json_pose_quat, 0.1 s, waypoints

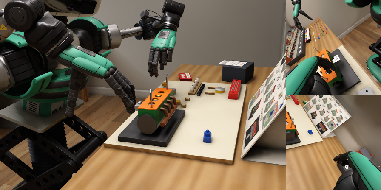R 458 -398 1027, 0 1 -100, 87 50 1, 96, tips 15 -12 123, 21 106 124, 4 106 125, -13 107 122, -28 104 102. L 417 92 971, -7 1 -100, 3 100 1, 66, tips 15 -6 125, 23 -87 126, 6 -87 125, -10 -40 66, -22 -39 60. Base. Camera 759 -907 1256, -35 87 -34, 93 36 -6
{"right": {"position": [0.458, -0.398, 1.027], "rotation": [0.000, 0.501, 0.865, 0.004], "gripper": 0.096, "thumb": [0.015, -0.012, 0.123], "index": [0.021, 0.106, 0.124], "middle": [0.004, 0.106, 0.125], "ring": [-0.013, 0.107, 0.122], "little": [-0.028, 0.104, 0.102]}, "left": {"position": [0.417, 0.092, 0.971], "rotation": [0.034, -0.013, -0.999, -0.007], "gripper": 0.066, "thumb": [0.015, -0.006, 0.125], "index": [0.023, -0.087, 0.126], "middle": [0.006, -0.087, 0.125], "ring": [-0.010, -0.040, 0.066], "little": [-0.022, -0.039, 0.060]}, "base": [0.000, 0.000, 0.000]}

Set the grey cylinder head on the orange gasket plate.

{"right": {"position": [0.459, -0.398, 1.028], "rotation": [0.000, 0.502, 0.865, 0.003]}, "left": {"position": [0.409, 0.124, 0.970], "rotation": [0.024, -0.210, -0.977, -0.012], "gripper": 0.065, "thumb": [0.015, -0.007, 0.124], "middle": [0.006, -0.088, 0.125], "little": [-0.021, -0.039, 0.058]}, "base": [0.000, -0.001, 0.000]}
